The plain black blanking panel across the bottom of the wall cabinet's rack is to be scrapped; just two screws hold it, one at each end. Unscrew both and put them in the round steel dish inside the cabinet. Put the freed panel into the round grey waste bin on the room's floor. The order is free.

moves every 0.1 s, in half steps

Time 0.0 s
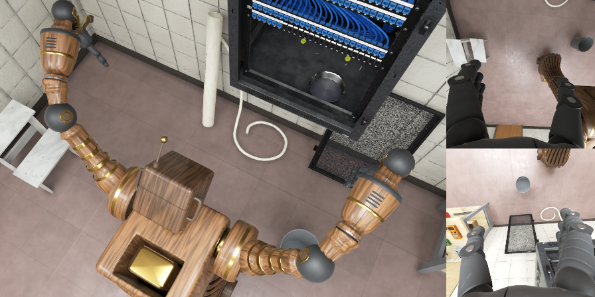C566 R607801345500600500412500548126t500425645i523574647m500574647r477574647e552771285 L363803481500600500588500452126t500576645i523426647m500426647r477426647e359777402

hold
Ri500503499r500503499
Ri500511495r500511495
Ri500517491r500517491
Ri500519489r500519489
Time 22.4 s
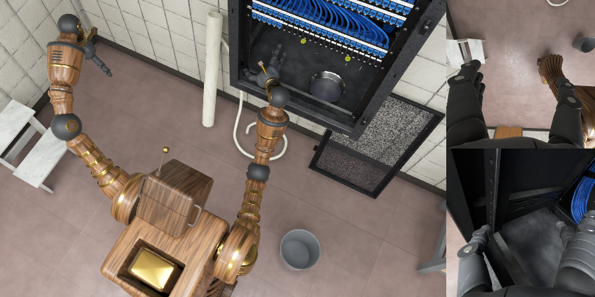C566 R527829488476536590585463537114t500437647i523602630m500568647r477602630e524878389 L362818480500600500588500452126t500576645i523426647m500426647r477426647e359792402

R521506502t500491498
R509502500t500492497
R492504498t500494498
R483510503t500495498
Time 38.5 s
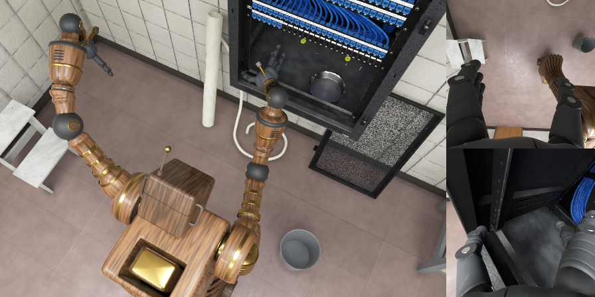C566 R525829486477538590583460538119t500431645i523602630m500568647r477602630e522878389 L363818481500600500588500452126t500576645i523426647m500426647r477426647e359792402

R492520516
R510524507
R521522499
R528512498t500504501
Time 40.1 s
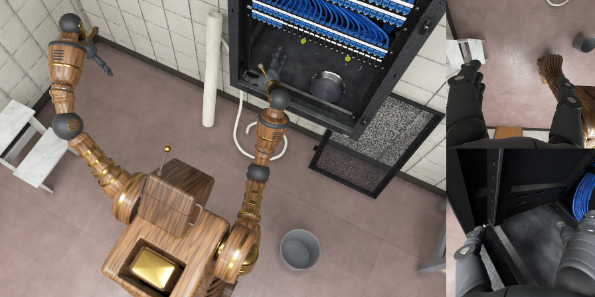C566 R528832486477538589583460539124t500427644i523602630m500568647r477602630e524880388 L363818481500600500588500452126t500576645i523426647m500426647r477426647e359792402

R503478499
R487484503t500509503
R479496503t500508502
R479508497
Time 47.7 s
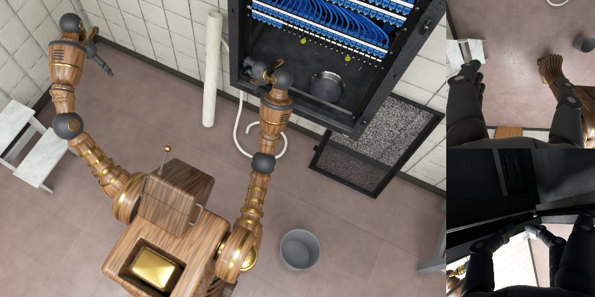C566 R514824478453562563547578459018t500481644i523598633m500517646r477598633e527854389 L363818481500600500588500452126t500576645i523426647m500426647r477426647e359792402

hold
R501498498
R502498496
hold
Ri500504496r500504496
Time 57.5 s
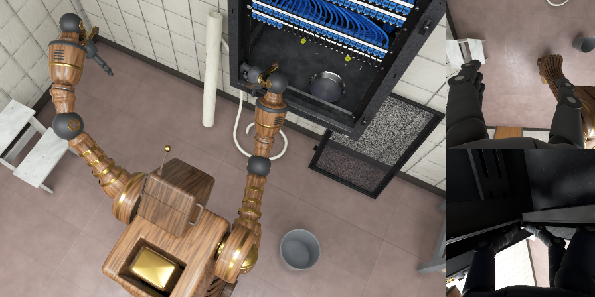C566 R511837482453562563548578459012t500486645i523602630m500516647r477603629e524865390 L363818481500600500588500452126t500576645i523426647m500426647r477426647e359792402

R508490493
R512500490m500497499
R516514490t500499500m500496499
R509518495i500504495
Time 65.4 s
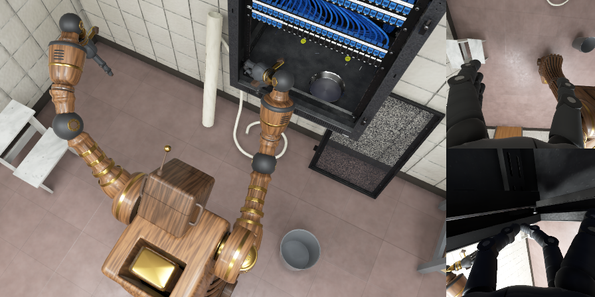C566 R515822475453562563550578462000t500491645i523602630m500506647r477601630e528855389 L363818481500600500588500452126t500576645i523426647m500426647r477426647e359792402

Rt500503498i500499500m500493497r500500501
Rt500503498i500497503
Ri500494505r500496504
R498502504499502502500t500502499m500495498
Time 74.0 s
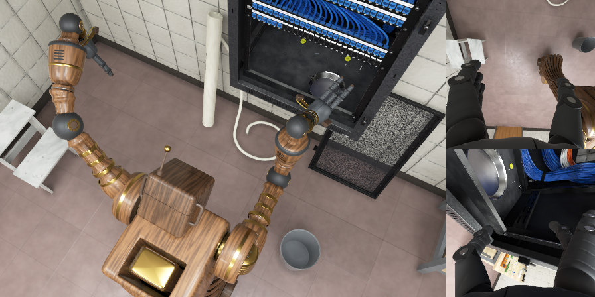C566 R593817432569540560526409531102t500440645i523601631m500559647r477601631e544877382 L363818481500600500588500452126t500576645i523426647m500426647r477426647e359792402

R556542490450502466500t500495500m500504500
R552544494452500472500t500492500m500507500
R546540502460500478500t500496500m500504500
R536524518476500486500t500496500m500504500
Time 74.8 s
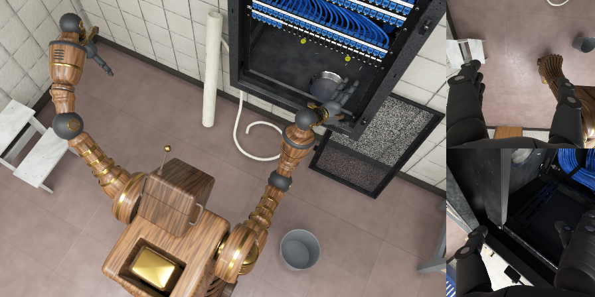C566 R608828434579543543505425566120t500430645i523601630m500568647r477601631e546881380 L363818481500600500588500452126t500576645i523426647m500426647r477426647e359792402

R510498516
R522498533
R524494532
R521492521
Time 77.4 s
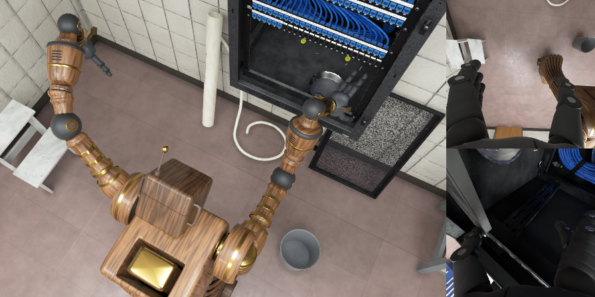C566 R614826441578548540512425565126t500425642i523601630m500568647r477601631e549873380 L361818481500600500588500452126t500576645i523426647m500426647r477426647e359792402

R533494501t500541505
R533496501
R533498501
R532498498t500538506
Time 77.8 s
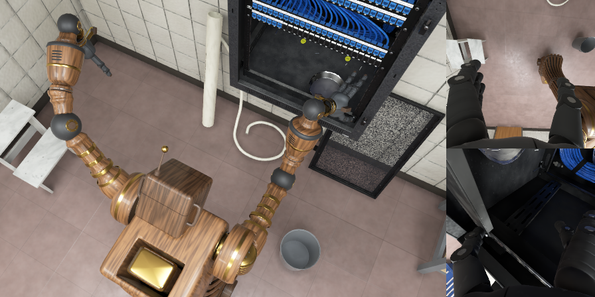C566 R614827440578548540512425565123t500427643i523601630m500568647r477601631e549874380 L361818481500600500588500452126t500576645i523426647m500426647r477426647e359792402

R526498493
R519500485t500535506
R514498480t500533505
R511492478t500529504
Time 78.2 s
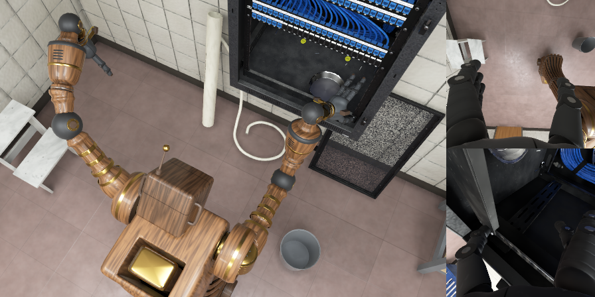C566 R613828438578546541510425565114t500437646i523602630m500568647r477601630e549877379 L362818481500600500588500452126t500576645i523426647m500426647r477426647e359792402

R511478483t500525503
R509464491t500521503
R504464506t500520503
R497488528t500515502
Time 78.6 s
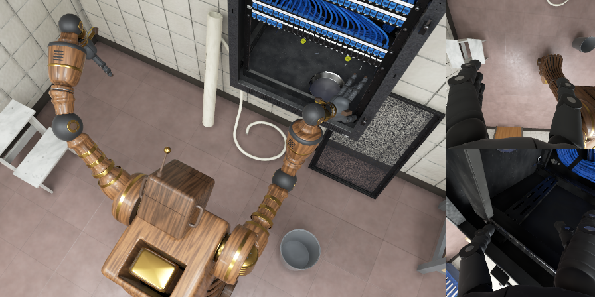C566 R614823436579544542508425566109t500441648i523602630m500568647r477601630e549874379 L363817480500600500588501452126t500576645i523426647m500426647r477426647e359792402

R493508532t500510501 L502504510
R493522528t500510501
R505528518t500509501
R517528511t500506501
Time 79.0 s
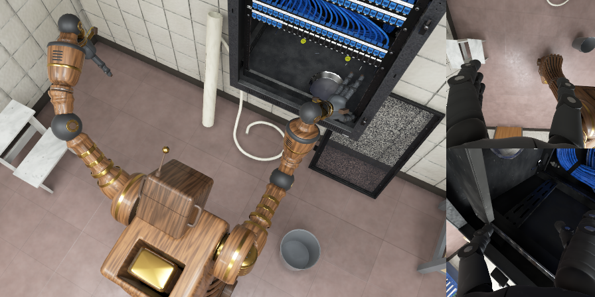C566 R612824437580544541506426567109t500441648i523602630m500568647r477601630e548875380 L362818480500600500588500452126t500576645i523426647m500426647r477426647e359792402

R529522505t500503501
R534514503t500499501 L510500507
R529502501t500496500
R518496500t500494499
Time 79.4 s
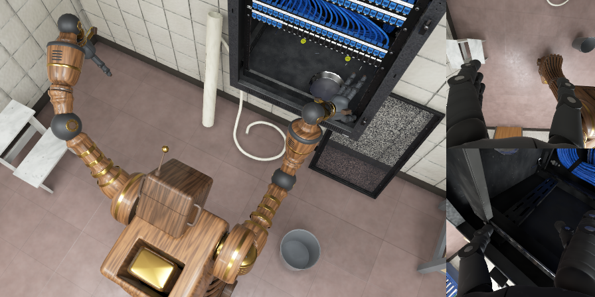C566 R614823436579544542507426566112t500439648i523602630m500568647r477601630e550874379 L362818481500600500588500452126t500576645i523426647m500426647r477426647e359792402

R504498511t500493499 L511498501
R489498522t500493498
R482510522t500492498
R484524519
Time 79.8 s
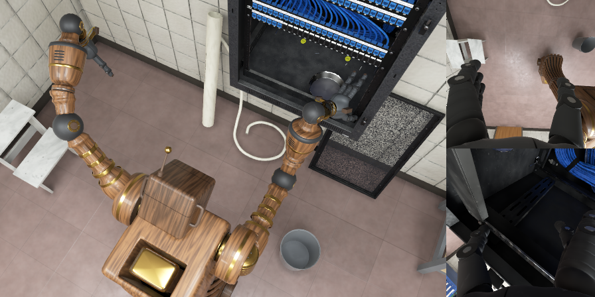C566 R614822437580542542504425566116t500434647i523602630m500568647r477602630e548874380 L363817480499600500588501452126t500576645i523426647m500426647r477426647e359792402

R490532515t500494498r500502498 L496502507
R501534512t500492497
R511528510t500489497 L502504510
R517520506t500487496
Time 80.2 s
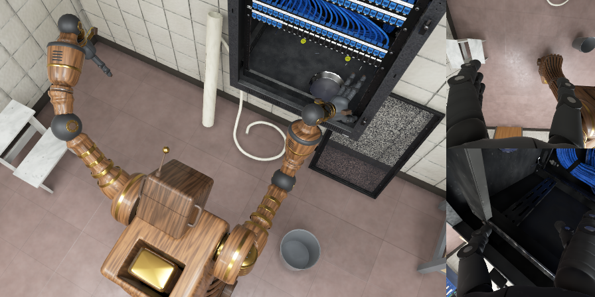C566 R614824437580543542504426567117t500434646i523602630m500568647r477601630e549876379 L362818480500600500588500452126t500576645i523426647m500426647r477426647e359792402

R513508502t500487496
R502490496t500494497 L507498504
R488492488
R481504484t500502501
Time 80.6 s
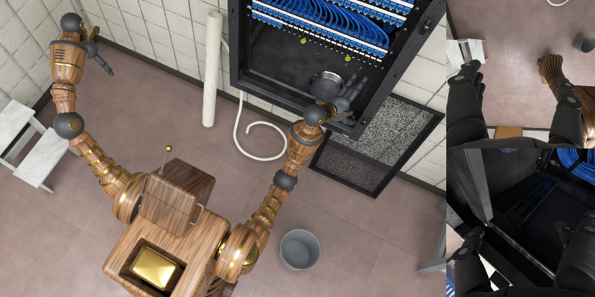C566 R614825436579543543505425566126t500425643i523602630m500568647r477601630e550876379 L363818481499600500588500452126t500576645i523426647m500426647r477426647e359792402

R485506490t500504502
R496504498t500505502
hold
hold
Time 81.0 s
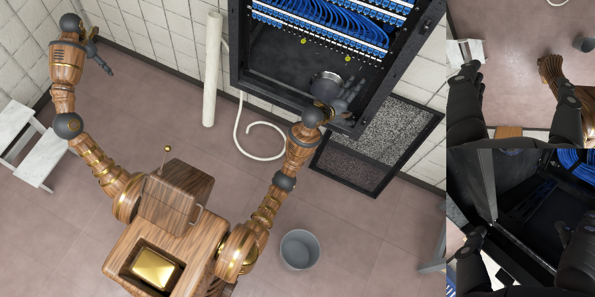C566 R613825435579543543505424565121t500429645i523602630m500568647r477601630e549878379 L363818481500600500588500452126t500576645i523426647m500426647r477426647e359792402

hold
hold
R496496498
hold
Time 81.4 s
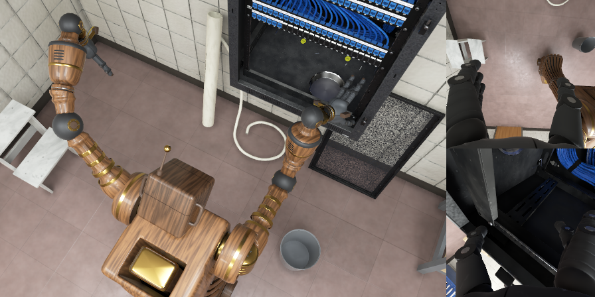C566 R613825435579543543505424565121t500430645i523602630m500568647r477601630e549878379 L363818481500600500588500452126t500576645i523426647m500426647r477426647e359792402

hold
hold
hold
hold
R497488514
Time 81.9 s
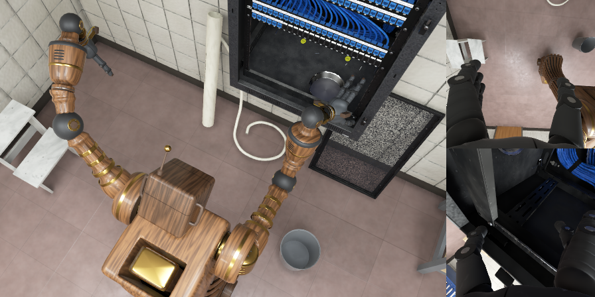C566 R613825435579543543505424565121t500430645i523602630m500568647r477601630e549878379 L363818481500600500588500452126t500576645i523426647m500426647r477426647e359792402

R498482530
R495496524
R494514513
R505522503t500504501
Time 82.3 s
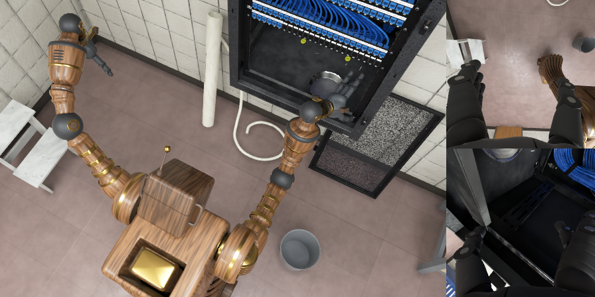C566 R612824439579543543505425566123t500427644i523602630m500568647r477601630e547875380 L362818481500600500588500452126t500576645i523426647m500426647r477426647e359792402

R516520495
R523508489t500505502
R524496487
R512484488t500506502
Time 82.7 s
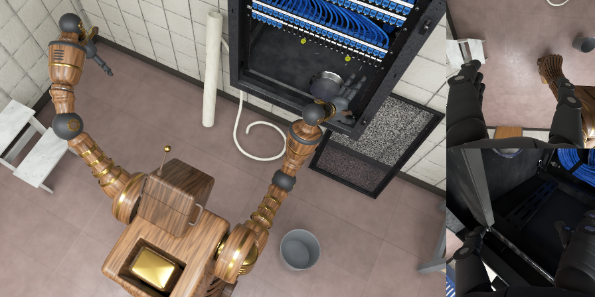C566 R615826437579543543506425566123t500427644i523602630m500568647r477601630e550877379 L363818481500600500588500452126t500576645i523426647m500426647r477426647e359792402

R496478494t500507502
R485482508
R481492520t500505502
R487508518
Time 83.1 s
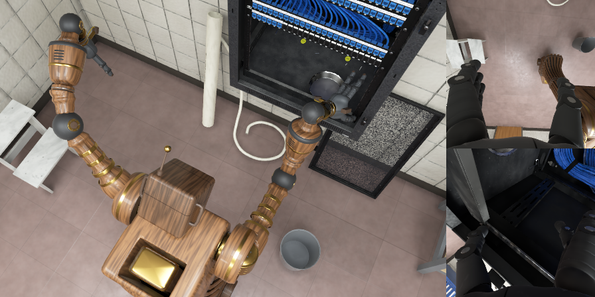C566 R613822438579543543505425566119t500432645i523602630m500568647r477601630e548874380 L363818481500600500588500452126t500576645i523426647m500426647r477426647e359792402

R495522511t500503501
R508528502
R521526497t500499500
R530514493
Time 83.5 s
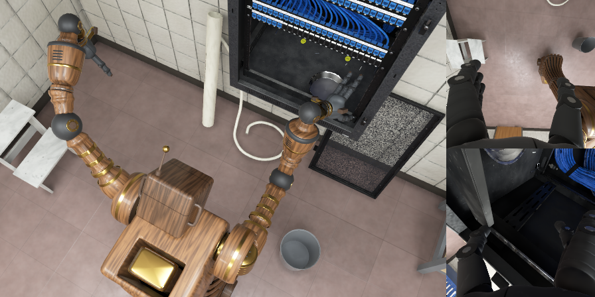C566 R611825439579543543506425566115t500435646i523602630m500568647r477601630e547876380 L362818481500600500588500452126t500576645i523426647m500426647r477426647e359792402

R535504488t500497499
R529494487t500497499
R512486493
R492484507
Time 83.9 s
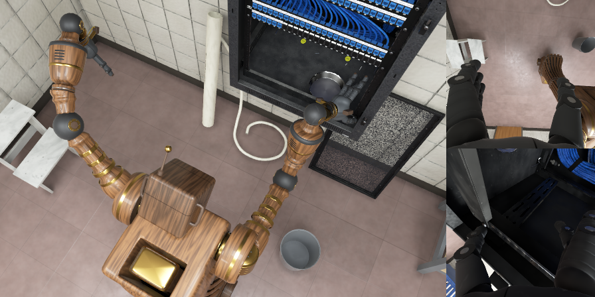C566 R615824436579544543506425566121t500429644i523602630m500568647r477601630e550875379 L364817481499600500588501452126t500576645i523426647m500426647r477426647e359792402

R480490519
R480506519
R489520513
R508526502t500502501
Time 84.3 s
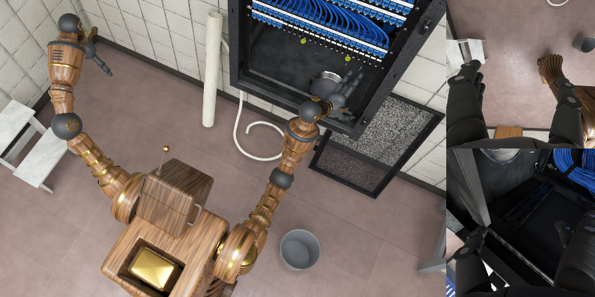C566 R611824440579543543505425566121t500430645i523602630m500568647r477601630e547876380 L362818481500600500588500452126t500576645i523426647m500426647r477426647e359792402

R520520492
R525506486
R526492484t500504502
R512480486
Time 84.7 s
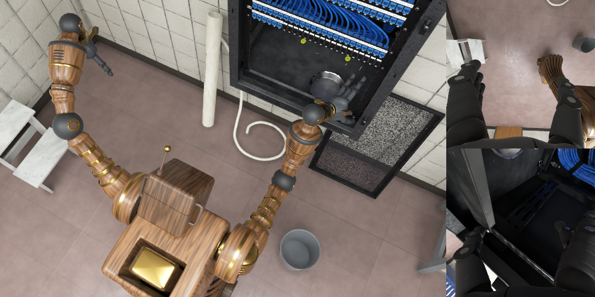C566 R615826437579543543506425565124t500427644i523602630m500568647r477601630e550877379 L363818481500600500588500452126t500576645i523426647m500426647r477426647e359792402

R495476493t500506502
R485480508t500506502
R483492521
R487508518t500504501
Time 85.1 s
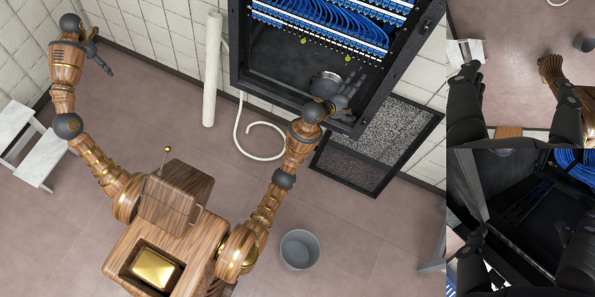C566 R613822438579543543505425566120t500431645i523602630m500568647r477601630e548874380 L363818481500600500588500452126t500576645i523426647m500426647r477426647e359792402

R495522511
R508526502
R521524495t500500499
R529512490t500499500
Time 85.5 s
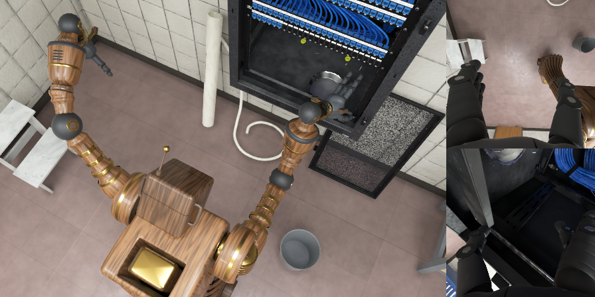C566 R611825439579543543506425565116t500435646i523602630m500568647r477601630e547877380 L362818481500600500588500452126t500576645i523426647m500426647r477426647e359792402

R533502487t500497499
R527492486t500498500
R508484493
R489484508
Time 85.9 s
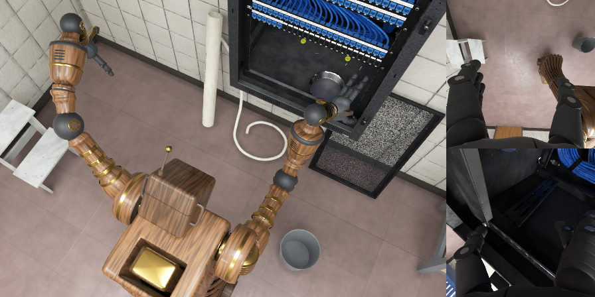C566 R615824436579544543506425566121t500430645i523602630m500568647r477601630e550875379 L364817481499600500588501452126t500576645i523426647m500426647r477426647e359792402

R479490521
R480506519
R492520512
R509524500
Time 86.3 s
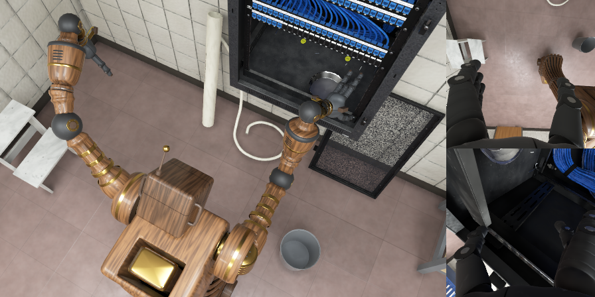C566 R611824440579543543505425566120t500430645i523602630m500568647r477602630e547876380 L362818481500600500588500452126t500576645i523426647m500426647r477426647e359792402

R520518492
R525506486
R526494484
R512482488t500505502
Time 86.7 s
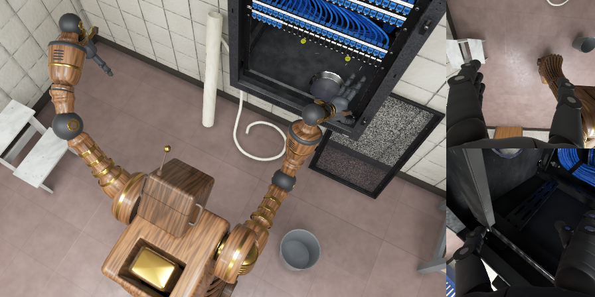C566 R615826437579543543506425565123t500428644i523602630m500568647r477602630e550877379 L363818481500600500588500452126t500576645i523426647m500426647r477426647e359792402

R497480492
R485492490t500505502
R482506487
R491508491t500499500
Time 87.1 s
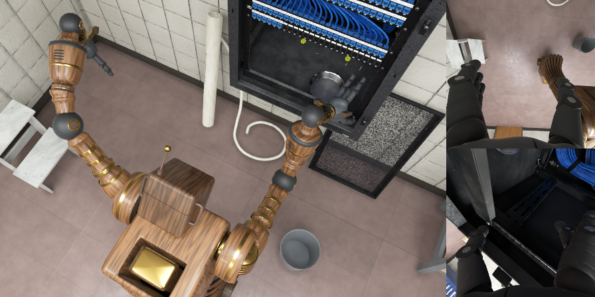C566 R613824435579543543505424565118t500433646i523602630m500568647r477602630e549877379 L363818481500600500588500452126t500576645i523426647m500426647r477426647e359792402

R500504496t500498499
hold
R500500500
hold
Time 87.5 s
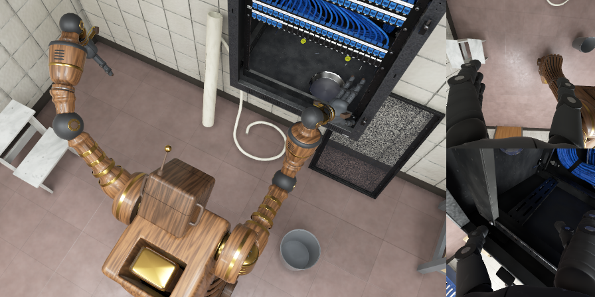C566 R613825435579543543505424565120t500431645i523602630m500568647r477602630e549878379 L363818481500600500588500452126t500576645i523426647m500426647r477426647e359792402

hold
hold
R502500501
hold
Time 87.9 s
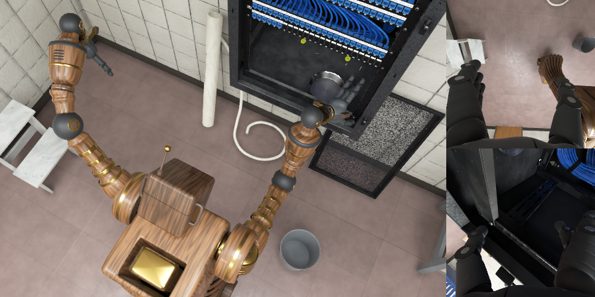C566 R613825435579543543505424565120t500431645i523602630m500568647r477602630e549878379 L363818481500600500588500452126t500576645i523426647m500426647r477426647e359792402

R500500500
hold
hold
R490508515
R485514530
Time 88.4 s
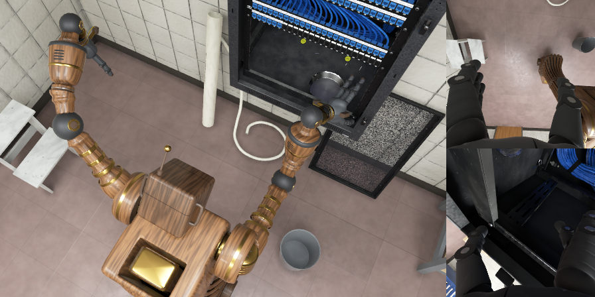C566 R612825435579543543505424565120t500431645i523602630m500568647r477602630e548878379 L363818481500600500588500452126t500576645i523426647m500426647r477426647e359792402

R498506530
R514494522
R520488514
R526490511t500505502
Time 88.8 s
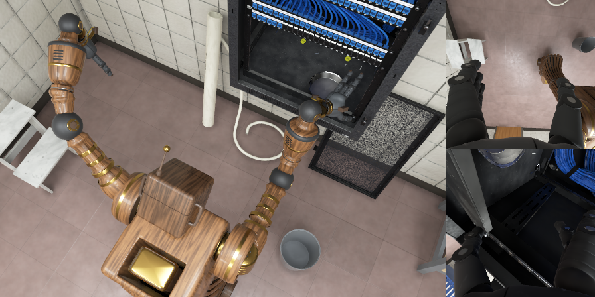C566 R612826441579544542506425566126t500424642i523602630m500568647r477602630e547875380 L362818481500600500588500452126t500576645i523426647m500426647r477426647e359792402

R530490508t500509503
R530490506t500513505
R530490502t500518507
R528492498t500522508
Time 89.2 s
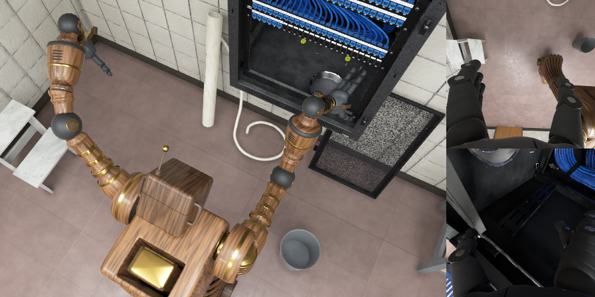C566 R614824443579546541509425565126t500415638i523602630m500568647r477602630e548872380 L362818481500600500588500452126t500576645i523426647m500426647r477426647e359792402

Rt500527509
Rt500530510
R524494496t500533510
Rt500535510
Rt500538510
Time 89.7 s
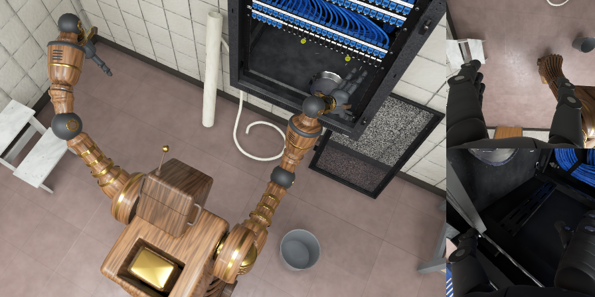C566 R614824442579546541511425565126t500417639i523602630m500568647r477602630e548871380 L362818481500600500588500452126t500576645i523426647m500426647r477426647e359792402

Rt500540510
Rt500542510
R527494500t500544509
Rt500545509
Rt500545508
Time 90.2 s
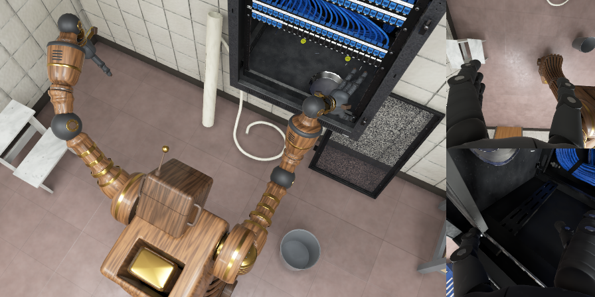C566 R614824442578547540512425565126t500420641i523602630m500568647r477602630e548871380 L362818481500600500588500452126t500576645i523426647m500426647r477426647e359792402

R530494502t500545507
Rt500545507
R532494503t500545506
Rt500545506
R534494503
R534496503
R537496502
hold
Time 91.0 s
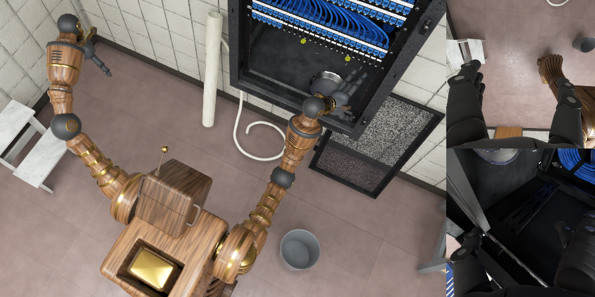C566 R614825441578548540513425565126t500424642i523602630m500568647r477602630e548872380 L361818481500600500588500452126t500576645i523426647m500426647r477426647e359792402

R536494504t500542505
hold
Rt500541506
hold
R536494504t500540506
R538496503
Rt500539506
R539498502
Rt500538507
hold
Rt500537507
Rt500536507
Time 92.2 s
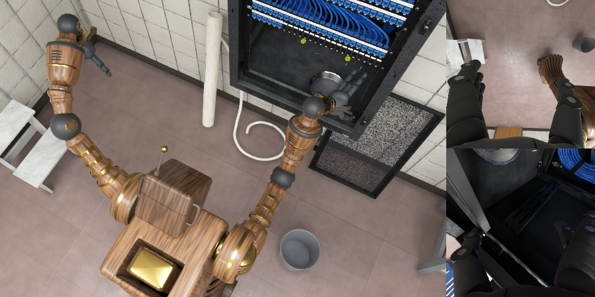C566 R614825441578548540513425565126t500424642i523602630m500568647r477602630e549872380 L361818481500600500588500452126t500576645i523426647m500426647r477426647e359792402

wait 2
R540500500t500536507
R538502499
R538504496
R529508490t500535507
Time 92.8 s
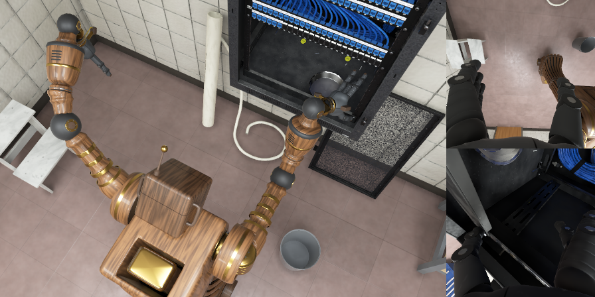C566 R613826440578548540512425565124t500427643i523602630m500568647r477602630e549872380 L361818481500600500588500452126t500576645i523426647m500426647r477426647e359792402

R520508481
R517506479
R515498478t500526504
R512482484t500522503
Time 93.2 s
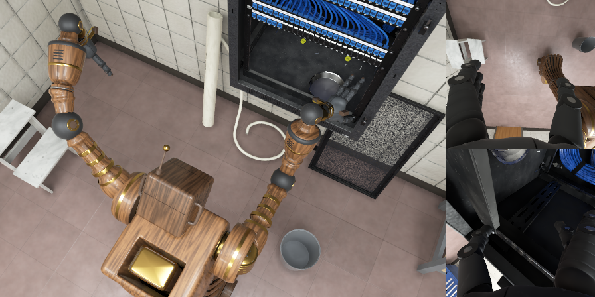C566 R612828438578546542510425565112t500438647i523602630m500568647r477602630e548877379 L362818481500600500588500452126t500576645i523426647m500426647r477426647e359792402

R513468491t500518503
R508466506t500517503
R501488525t500513502
R495508529t500509501 L501504507
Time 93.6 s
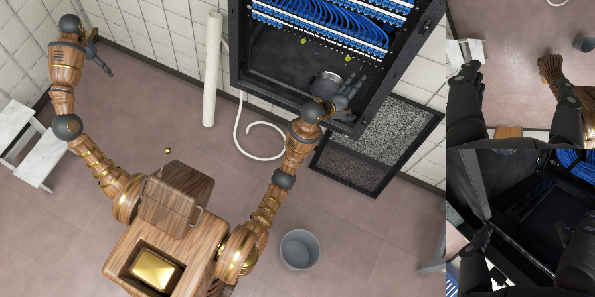C566 R613822437579544542507425566112t500438648i523602630m500568647r477602630e548874380 L363817480500600500588501452126t500576645i523426647m500426647r477426647e359792402

R494520526t500509501
R505526518t500508501
R518528509t500505501
R531518500t500502500 L509498504
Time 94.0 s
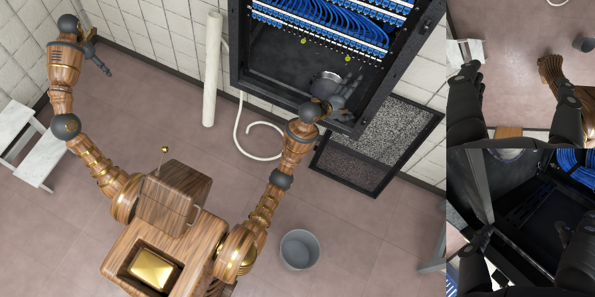C566 R611824438579544542506426567110t500441648i523602630m500568647r477602630e547876380 L361818480500600500588500452126t500576645i523426647m500426647r477426647e359792402

R538510496t500499500
R532500494t500496499
R523492494t500495499
R511494505t500494499 L512496499
